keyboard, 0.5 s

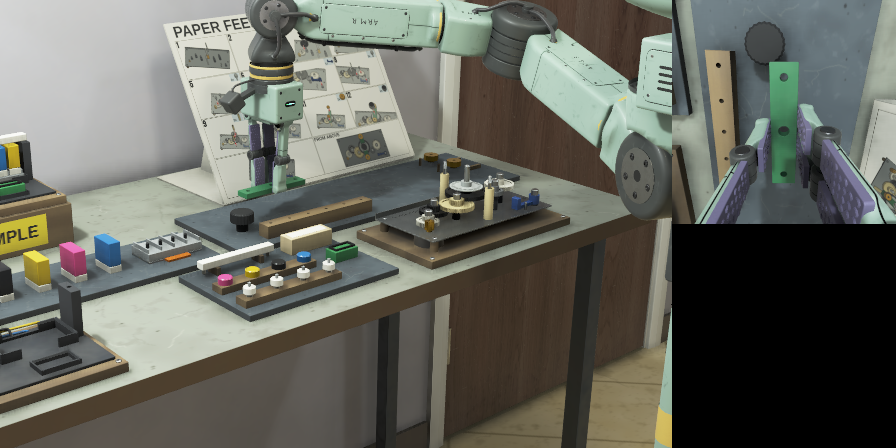R -91 500 1583, -1 100 0, -67 0 74, 21. Base. Camera 570, 0 34 94, 100 -1 0

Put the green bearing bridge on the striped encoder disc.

> d65 r15 s6 q20 x21
